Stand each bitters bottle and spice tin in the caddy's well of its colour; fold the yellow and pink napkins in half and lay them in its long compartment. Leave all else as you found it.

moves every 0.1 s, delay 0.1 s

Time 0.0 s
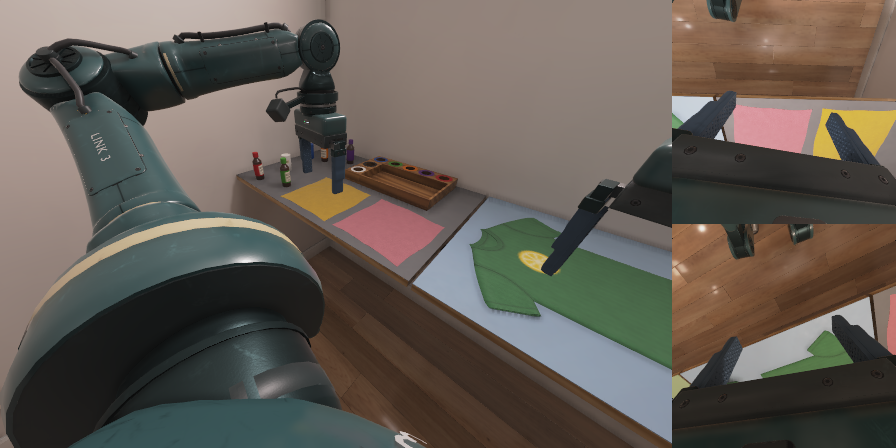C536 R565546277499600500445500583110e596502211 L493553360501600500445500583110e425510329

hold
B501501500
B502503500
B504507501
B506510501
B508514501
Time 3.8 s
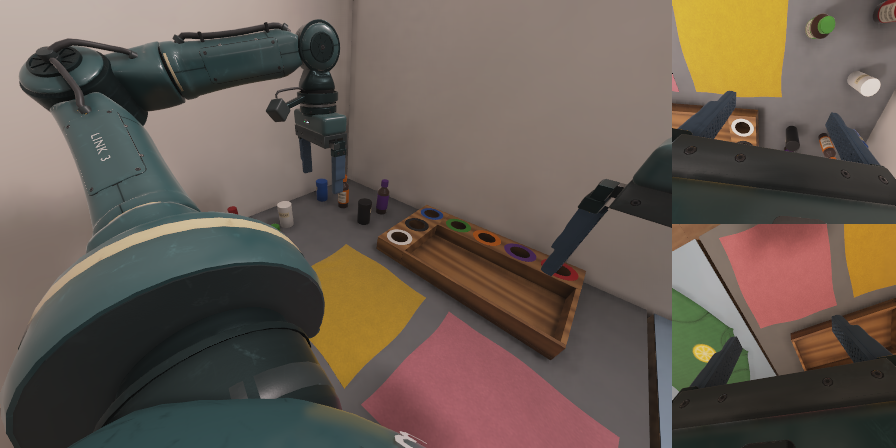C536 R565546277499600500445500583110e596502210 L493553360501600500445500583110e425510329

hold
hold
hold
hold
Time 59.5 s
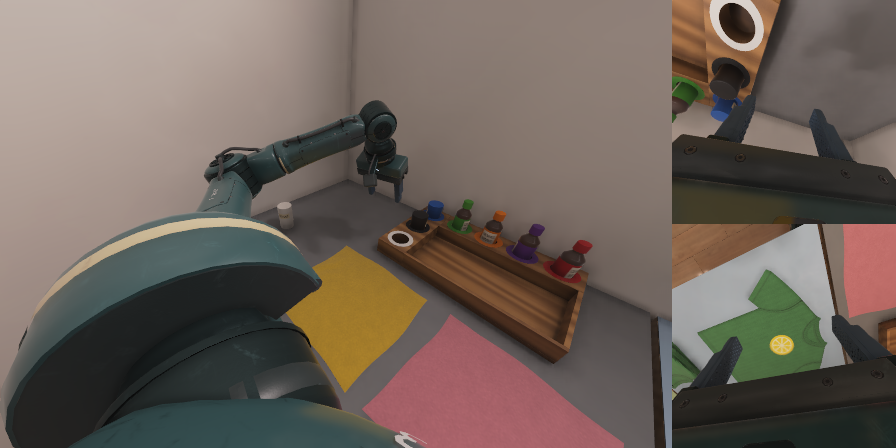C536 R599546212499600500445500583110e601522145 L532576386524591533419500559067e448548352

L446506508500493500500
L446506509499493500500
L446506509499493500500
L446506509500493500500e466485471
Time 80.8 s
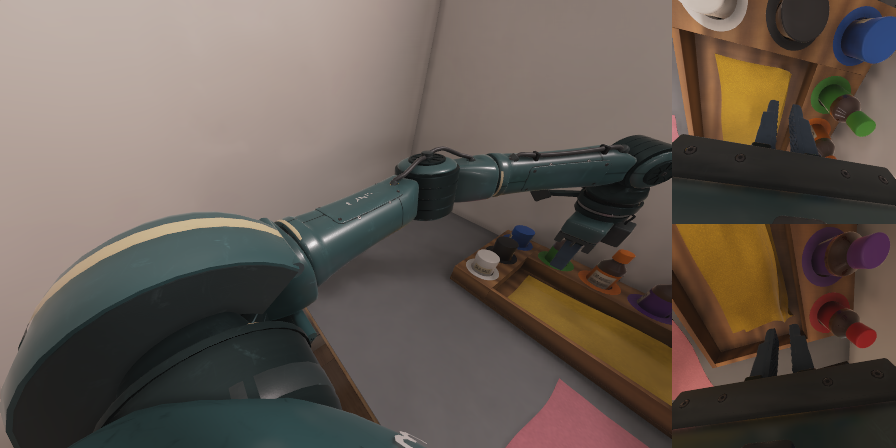C536 R643585286511599508583486555015e606531217 L614585331512599508582485555015e534540327

R469498461 L468497462
R466500458 L466499459
R465501457 L465500457e486501513
R466502457499500501500 L466502457e491498508
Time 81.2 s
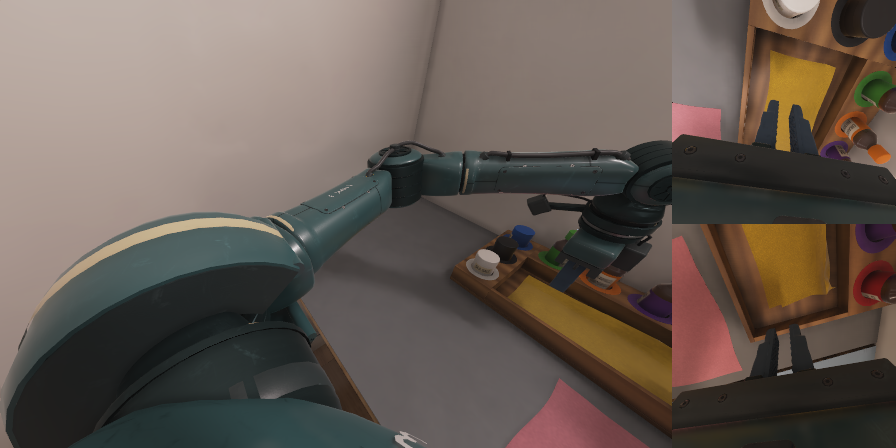C536 R630583271512599508583486555015e611525195 L601583315513599508582485555015e525540336

R467503457498501502500 L467503457499501502500
R468506457 L469506457499501503500
R469508457498501503500e497500461 L471507457498501504500
R469511455498502504500 L471510455497502504500
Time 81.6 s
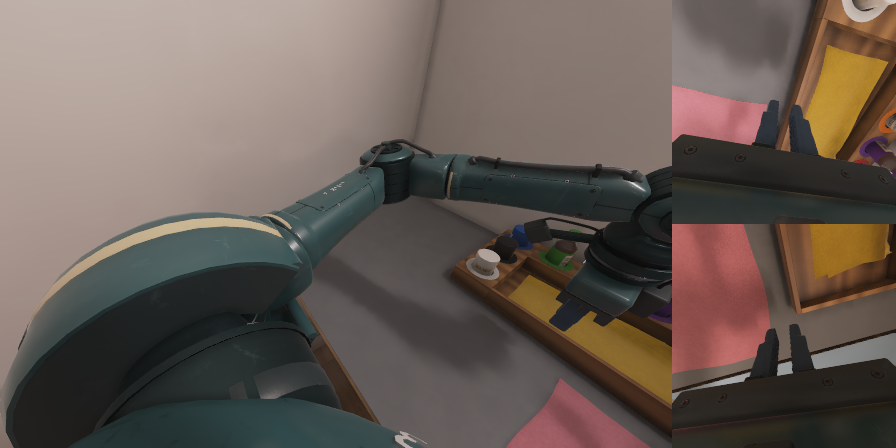C536 R618584255510599507583488554015e612524177 L589584299511599508583486554015e522539339

R470513455497502504500 L473512456497502504500
R471515455497502505500 L475515457497502505500
R472516455496503505500 L476515458497502506500
R476514462497503505500 L479513463497502505500
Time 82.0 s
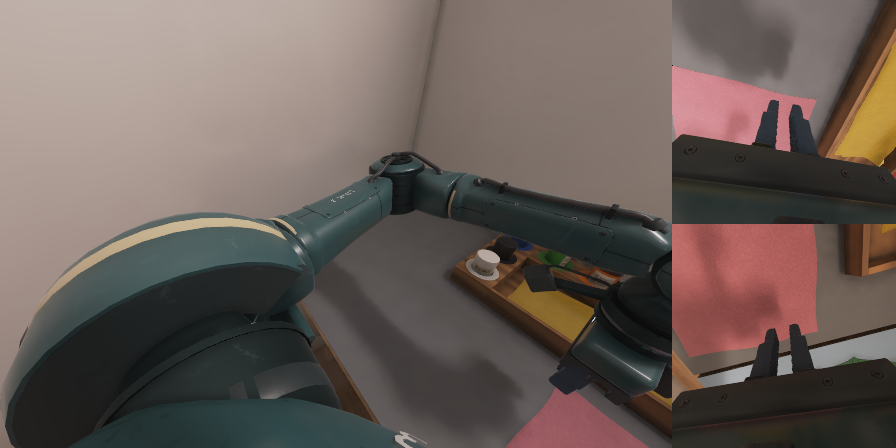C536 R605589237505600504585493553015e609527161 L578589281506600503585493553015e526543336

R481511472497502504500 L484511472498502504500
R489507483 L491507484
R496503493 L497503493499501501500
hold
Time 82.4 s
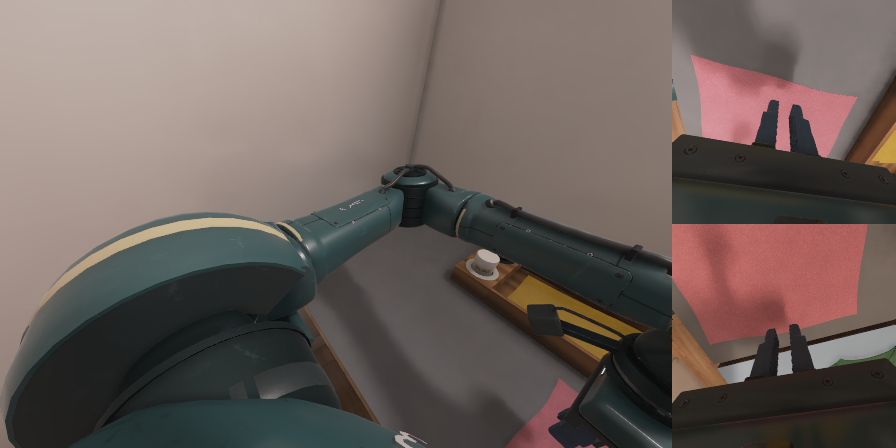C536 R597594224500600500587500550015e606531151 L571594269500600501586500551015e530546332

hold
R500500500
hold
R499502499500500500540 L499501500500500500540
R498508498500501501540 L499507500500500500540
R497514495500501501540 L498515499500501501540
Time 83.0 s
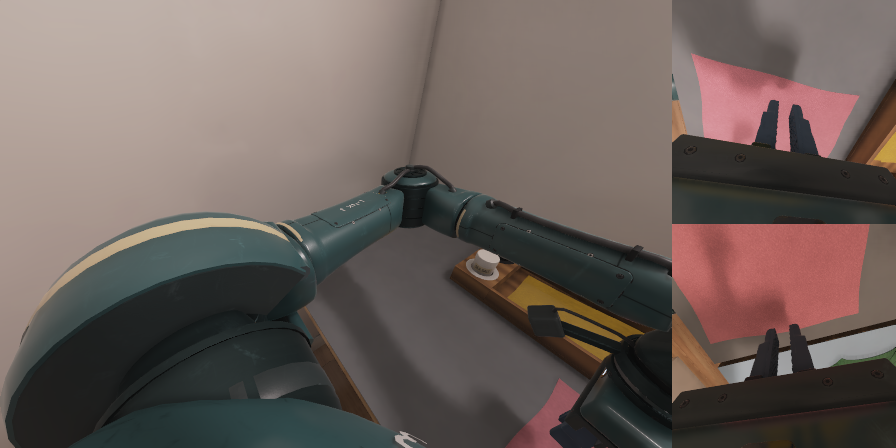C536 R597594224500600500587500550018e606531150 L571594268500600500587500550017e530547331

R497520494500502501540 L498521498499502501540
R497523494500502500534 L498524497499502500535
R497523495 L498523498
R498518498 L499519499500501500500
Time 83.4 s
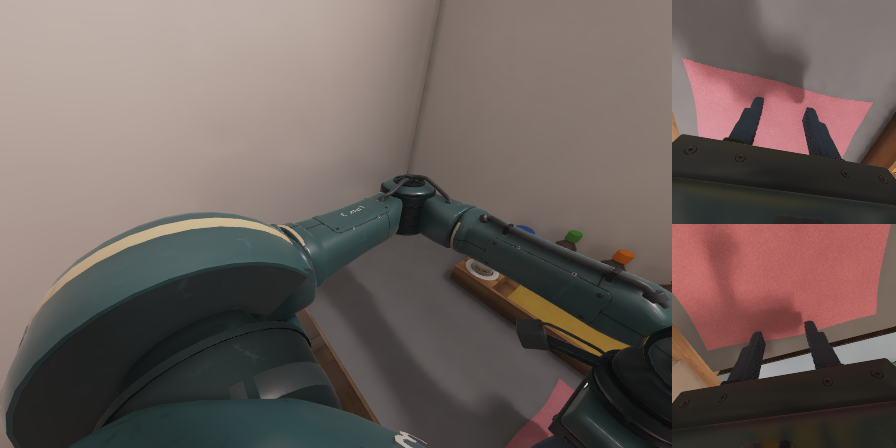C536 R595602222499600500588501548054e606535149 L570602268499600499588501548053e530551331

R499513499 L500513500
R500509500 L500509500
R500506500 L500506500
R500504500 L500505500
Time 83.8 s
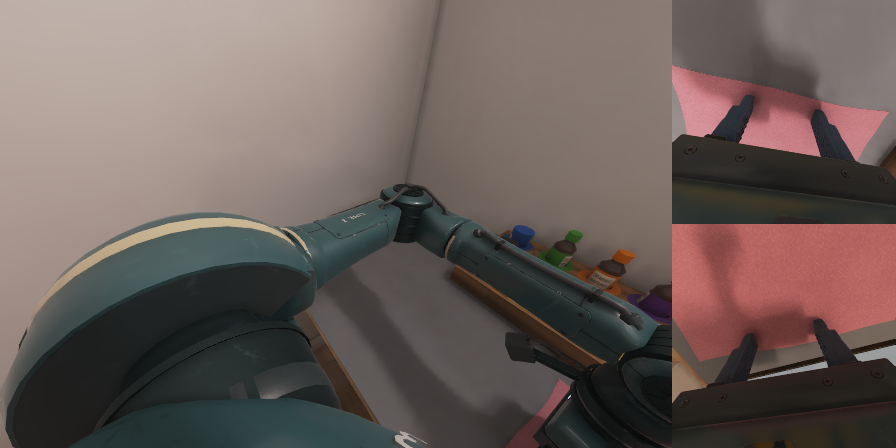C536 R595608221499600500588501548070e606537149 L570608267499600499588501547070e529554331

R501504500
hold
L499504500
R500503500
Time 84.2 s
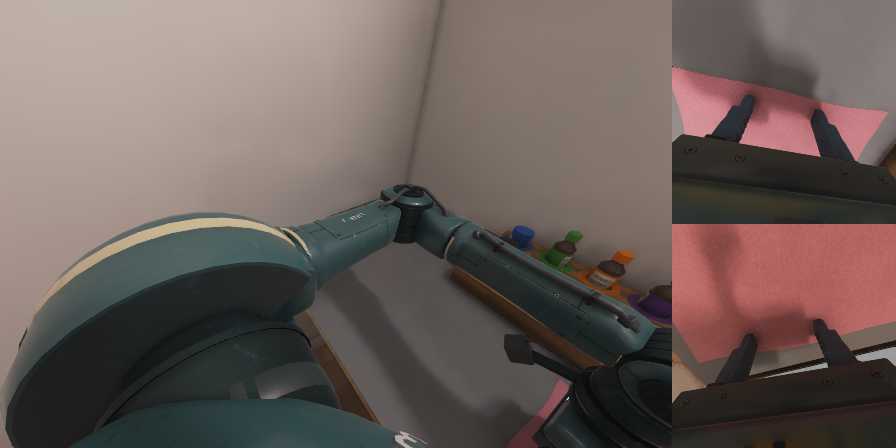C536 R595608221499600500588501548070e607538149 L570608267501600500588500548070e530554331

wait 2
R501503500500500501495 L500503500500500501495
L500503500500500500500
R500503500499500501495 L499503499500500500495
hold
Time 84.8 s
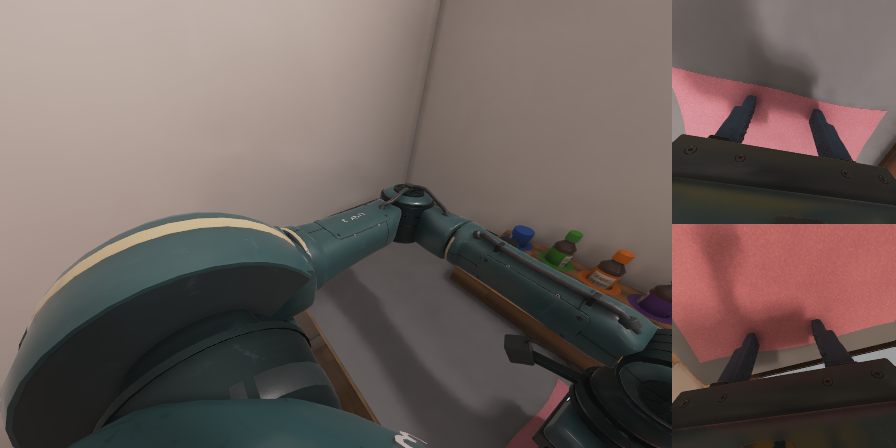C536 R595608221499600500588501548065e607538149 L570608267501600500588499547066e530554331

R499503499499500501495 L500503500500500500495
hold
R499503499500500502495 L500503500500500500495
R499503499
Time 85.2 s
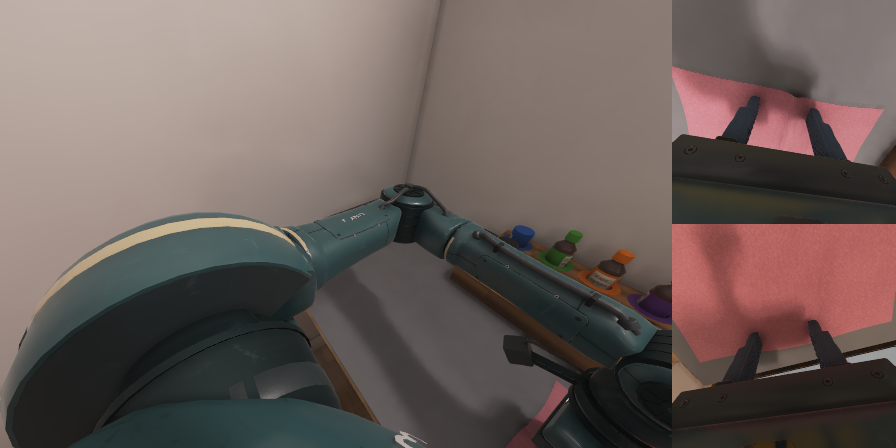C536 R595608221500600499588501548057e607537150 L570608267501600500588499547057e530554331

R499503499500500501495 L501503501500500500495
hold
R498503499499500501495 L500503500500500500495
hold
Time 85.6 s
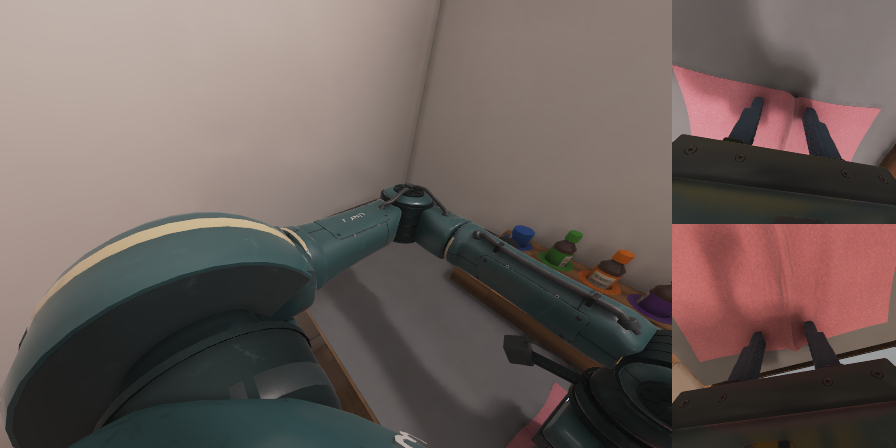C536 R595608221499600500588501548048e607538149 L570608267501600500588499547049e530554331

R499503499499500501495 L500503500500500500495
hold
R499503499500500501495 L500503500500500500495
hold
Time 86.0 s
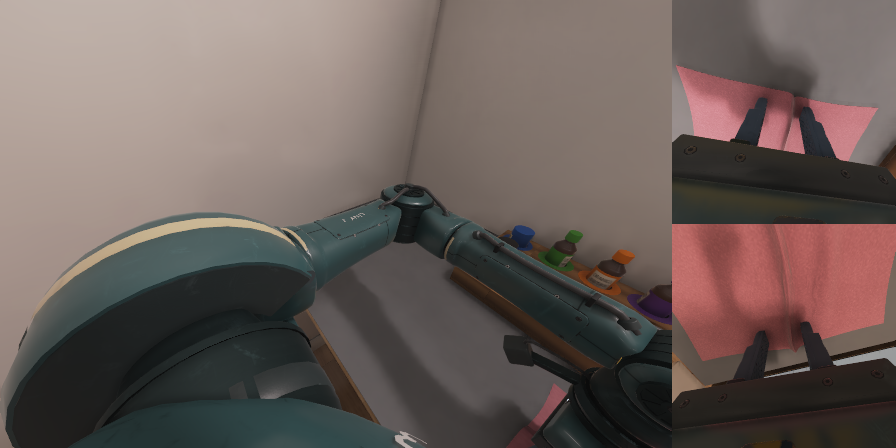C536 R595608221499600499588501548040e607537150 L570608267501600500588499547041e530554331

R499503499499500501495 L500503501500500500495
hold
R499503499500500501495 L500503501500500500495
hold
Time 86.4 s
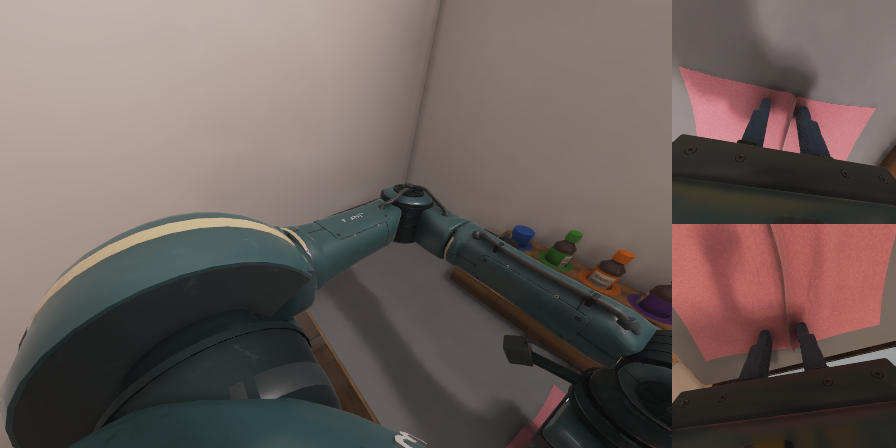C536 R595608221499600499588501548032e607537150 L570608267501600500588499547032e530554331

R499503499499500501495 L500503500500500500495
hold
R500503499499500501495 L501503500500500500495
hold
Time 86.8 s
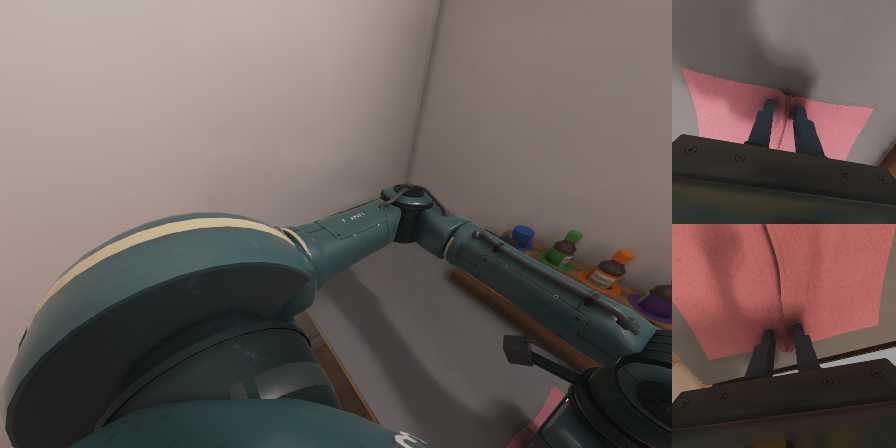C536 R595608221499600499588501548023e607538150 L570608267501600500588499547024e530554331

R499503499500500501495 L500503500500500500495
hold
R499503499500500501495 L500503500500500500495
hold
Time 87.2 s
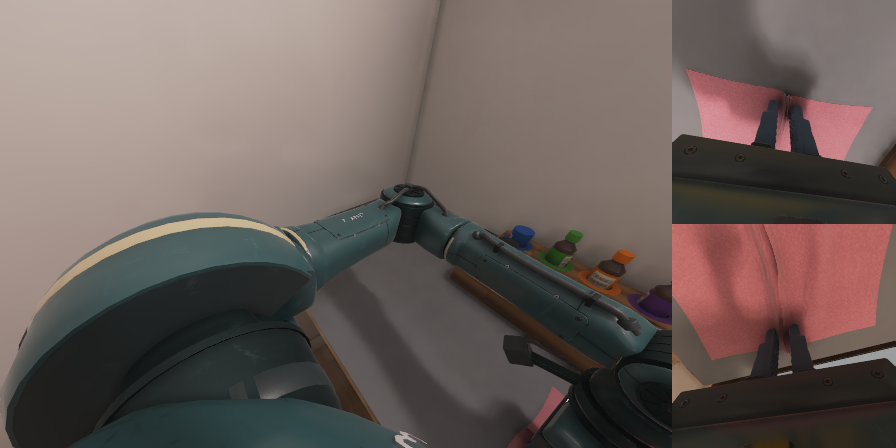C536 R595608221499600499588501548015e607538150 L570608267501600500588499547015e530554331

R499503499499500501497 L500503501500500500497
hold
R499503499500501501497 L500503501500500500497
hold
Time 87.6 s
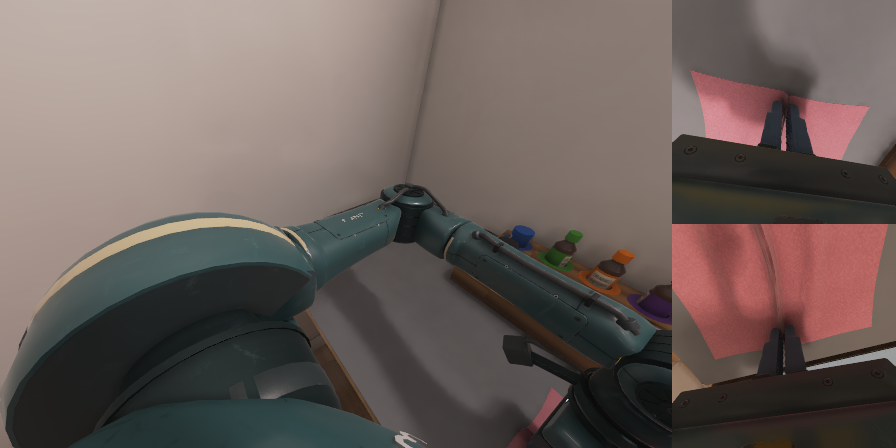C536 R595608221499600499588501548005e607538150 L570608267501600500588499547007e530554331

hold
R499492499 L500492500
R499479499 L500479500500500501497
R500462500500500500504 L500462500500500500500
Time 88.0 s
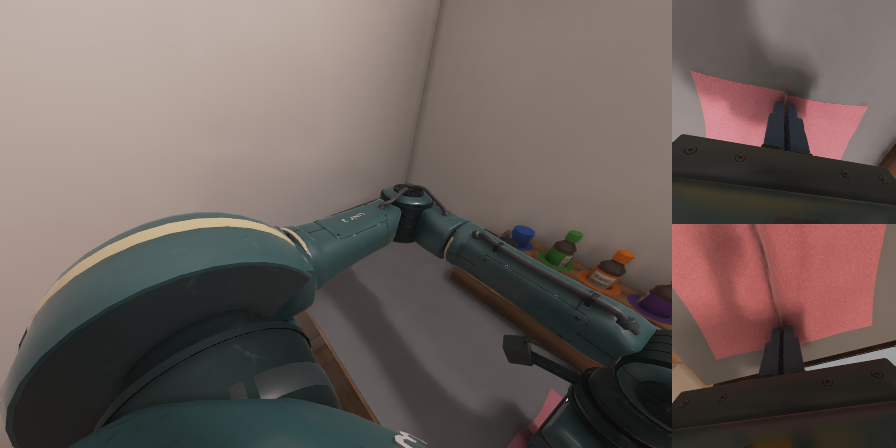C536 R595607221498600499588502547002e606537149 L570607267501600500588499547003e529554331

R500451500 L500452501
R500446503499499500500 L500447504500499500504
R501449510e501476511 L500449510e495464504
R504462526499498500500 L501462525500498500500e485464512
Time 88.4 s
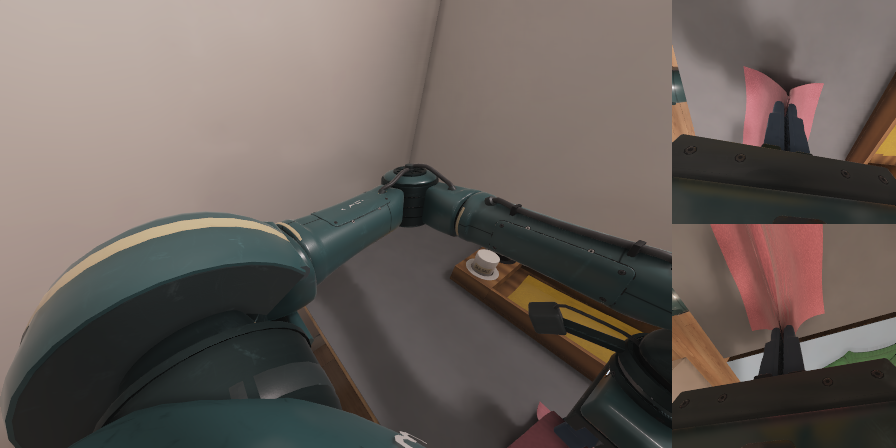C536 R595588222499600500588502547003e605532148 L570589268501600500588499548002e530545331

R507475542500497500500 L503475540500498500500
R508489553500497500500 L504489549500497500500
R509496556500497500500 L504496552500496500500
R511500555501496499500 L505500552501496500500
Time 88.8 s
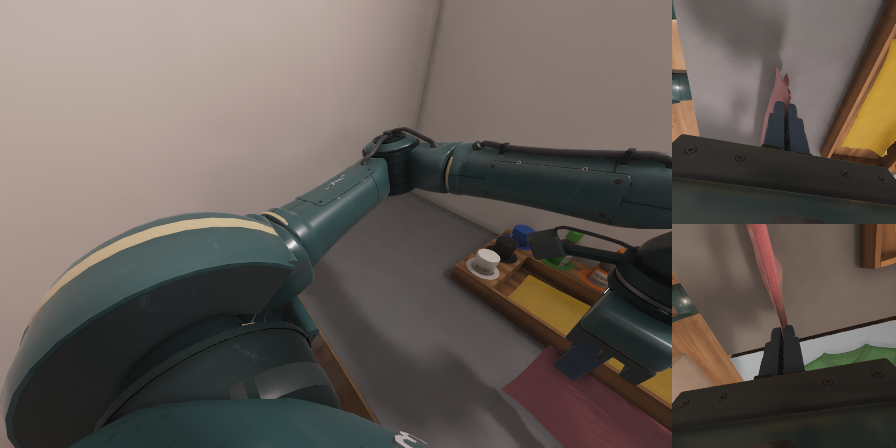C536 R597576237498600499586502550003e609523164 L571576282501600500586499550002e522535338

R514502555501496499500e504495552 L509501551501497499500
R520505551501497499500e501498546 L516504546501498499500
R527508544502498498500e500502539 L524508541501498498500
R534512536503499497500 L532512534502498498500
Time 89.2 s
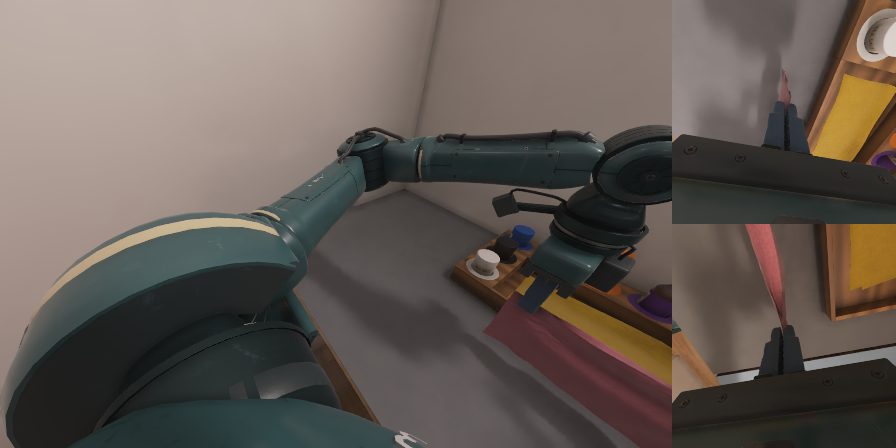C536 R603577259499600499584502555003e611521185 L575577303502600501584498554002e513537345

R538517530503500497500 L537516528502499497500
R537524524503500496500 L536523523503500496500
R534529522503500495500 L534529521503500495500
R531532520503500495500 L531532519503500495500
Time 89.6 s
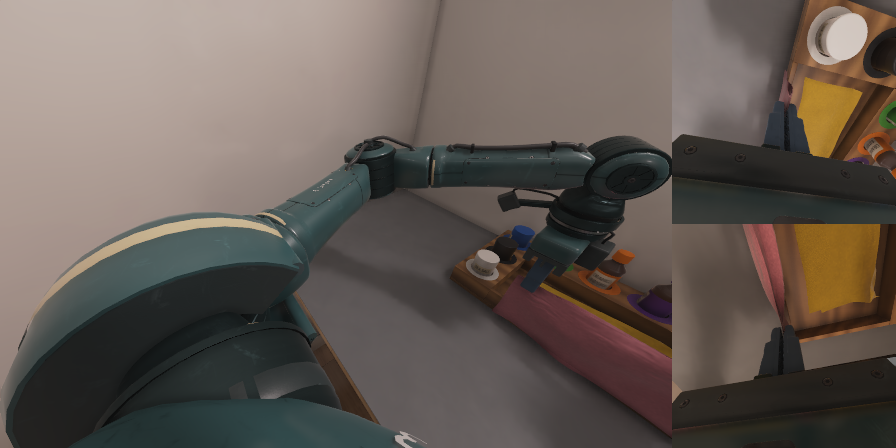C536 R617583272502600502583497555003e611525197 L589584316505600503583494555002e517540343

R530533519503500495500 L529532518503500495500
R529529518503500496500 L528528517502500495500
R528522517503500497500 L527521516502500496500
R527515516502500498500 L527515515
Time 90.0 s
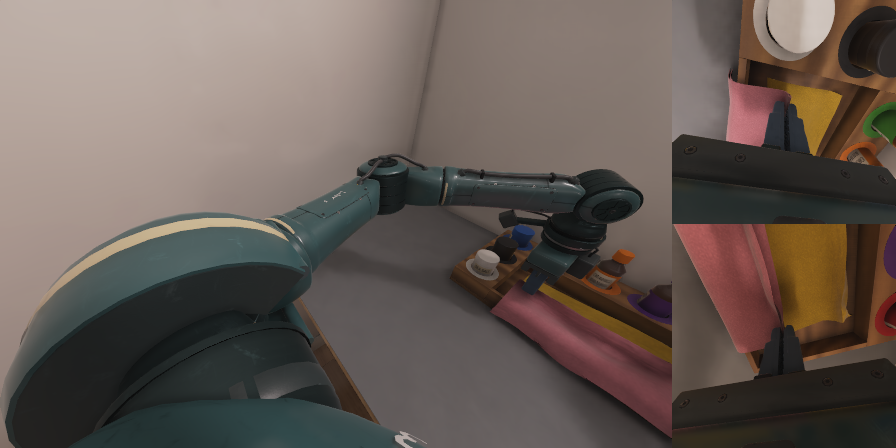C536 R629596280508600505583490555003e611533204 L600596324511599507583487555002e521546339

R526511516 L526510515
R523507515 L523507514
R519505513500500499500 L520505512
R512503508 L512503507
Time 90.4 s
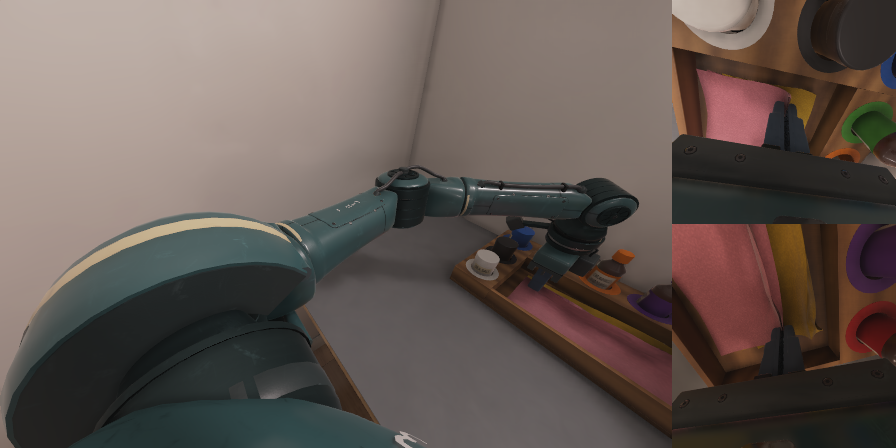C536 R640601287509599507583488555003e608538214 L611601330512599508582485555002e529548333

hold
hold
hold
hold
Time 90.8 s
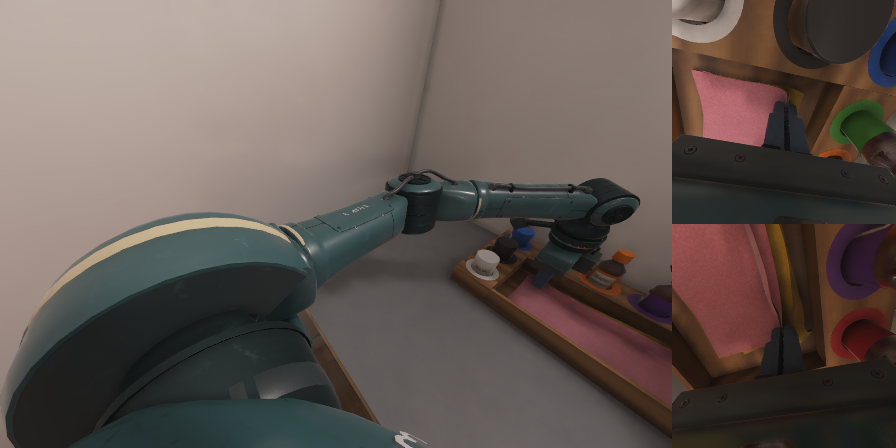C536 R643602289510599507583488555003e607539217 L614602332513599509582485554002e531549330

hold
R502496501500500500513 L503497501500500500513
R504493503 L505493503
R505490504 L506490503
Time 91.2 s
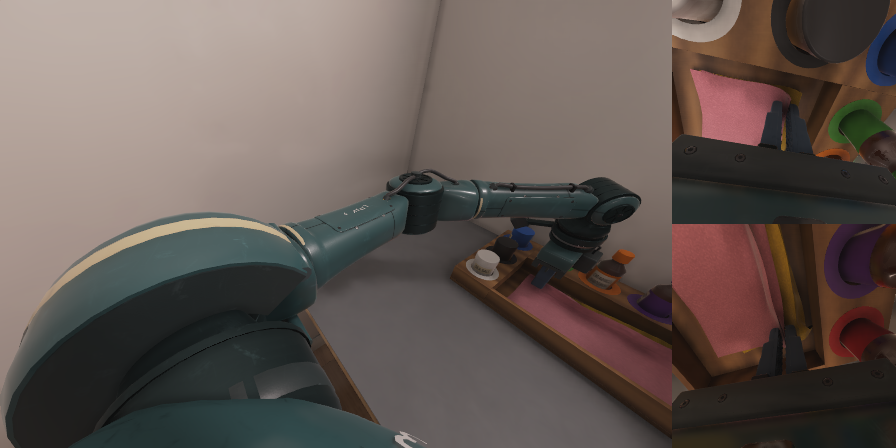C536 R644601289510599507583488555011e607539218 L615601333513599509582485555012e532548329

R506488505 L506488504
R506484504 L506484504
R504480503 L505479503
R500471499 L500471500
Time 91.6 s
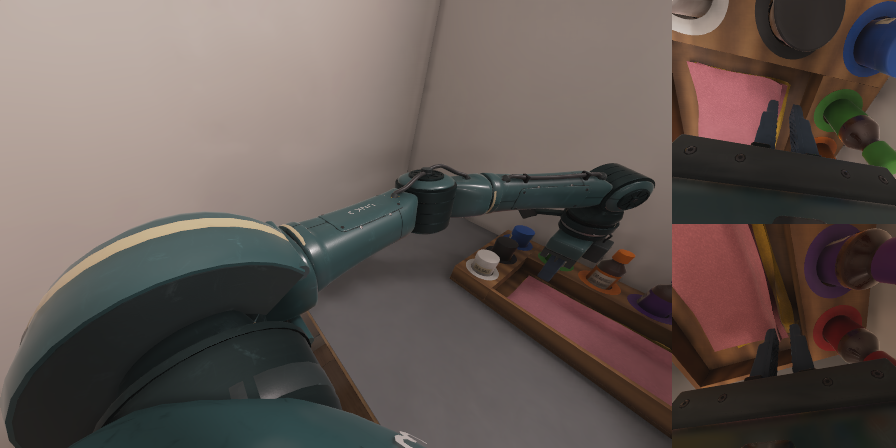C536 R646595291510599507583488555016e604538221 L617595334513599509582485555015e534546326

R493464495 L493464495499500500500
R481464487499500502500 L480464488499500501500e484482518
R469470479498500503500 L469469480498500503500
R462477474497500504500 L461476475497500505500
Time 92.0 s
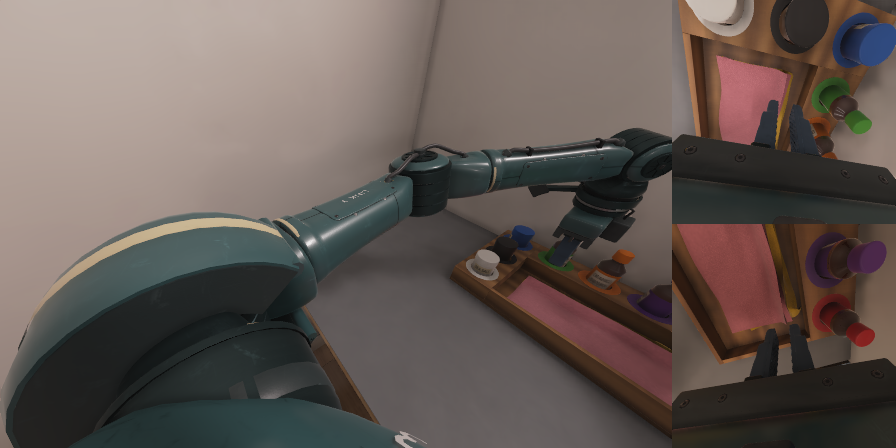C536 R641582287509599506583489555016e605531218 L612582331512599508582486555015e532539329

R459482472496500505500e507482467 L458481473497500505500
R458484471496500506500 L457484472497500506500
R459485472496500505500 L459485473497500506500e482494514
R467488477497500505500 L467488479497500505500e486490510
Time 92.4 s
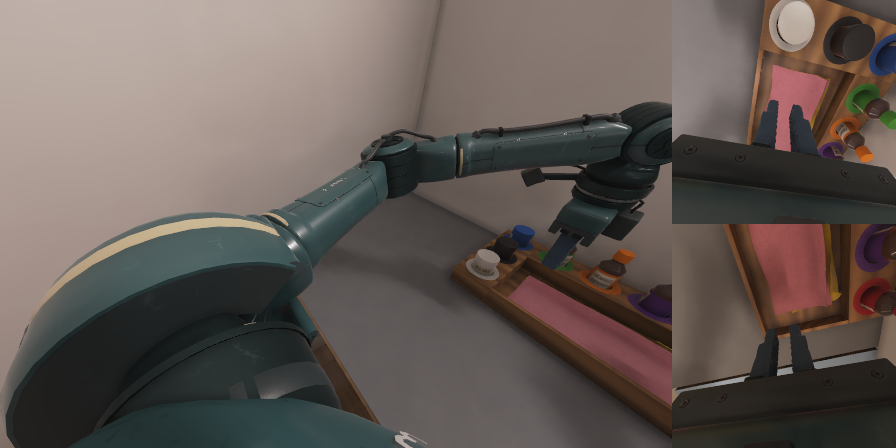C536 R624573276503600502583497555016e609523204 L595573320505600504583494555015e523536338

R477492484 L476492485e487489508
R488496492499500502500 L487496492498500502500e492490504
R496499497499500501500 Le497496501
R499501500
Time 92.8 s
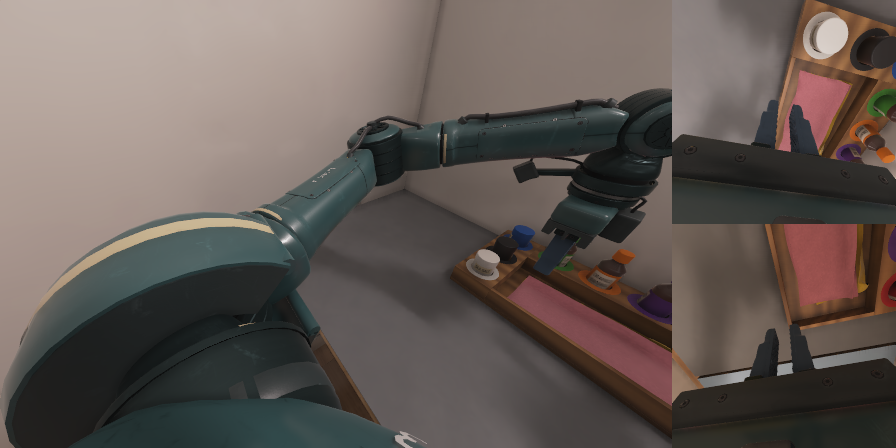C536 R616570271499600500583501555016e610520197 L587570314502600501583498555015e518532341

hold
hold
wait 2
L501500499
hold
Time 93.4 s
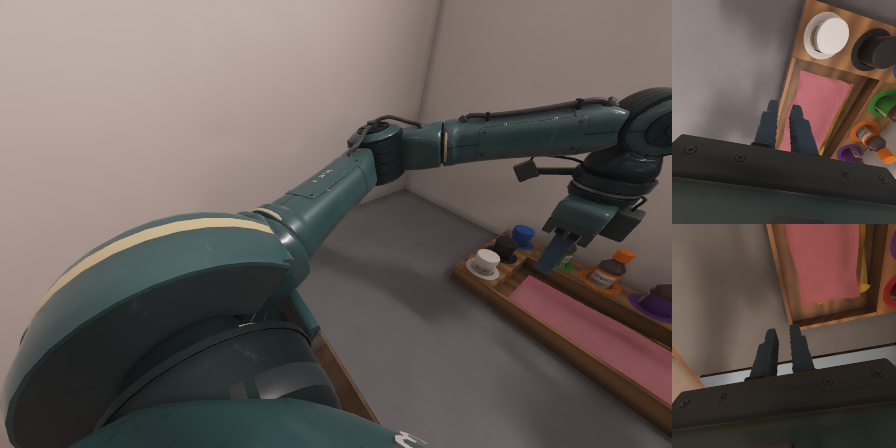C536 R616570271499600499583501555016e609520197 L587570315501600501583499555015e518532341

hold
hold
hold
hold
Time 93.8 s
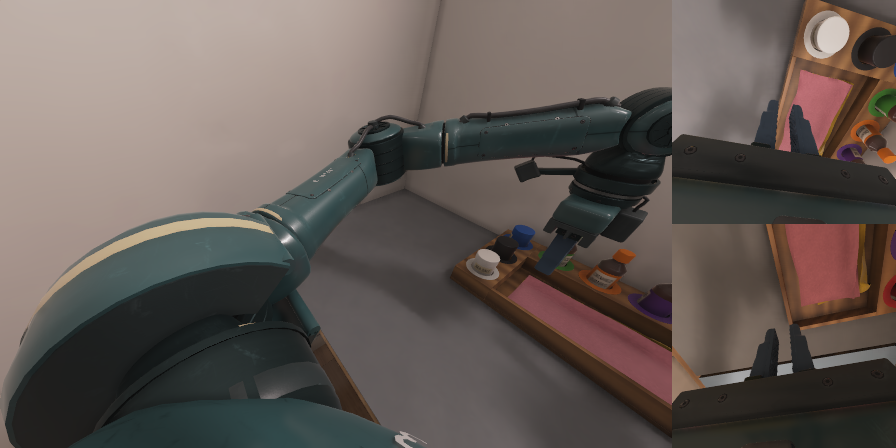C536 R616570271499600499583501555016e609520197 L587570314501600501583499555015e518532341

hold
hold
hold
hold
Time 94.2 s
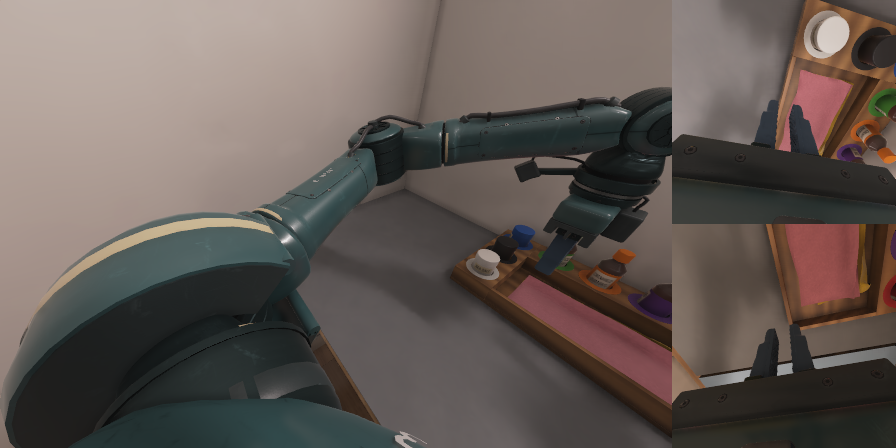C536 R616570271499600499583501555016e609520197 L587570314501600501583499555015e518532341

done
